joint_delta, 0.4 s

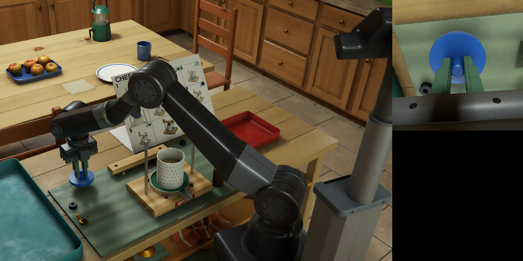R joints -43 65 53 0 62 29, 594 407 72, 0 0 -100, 24 -97 0, 17. Torso joints 537. Base. Camera -659 626 1044, 75 -38 -54, -42 -91 6

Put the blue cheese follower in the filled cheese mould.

R529383614500504471483 B500500500
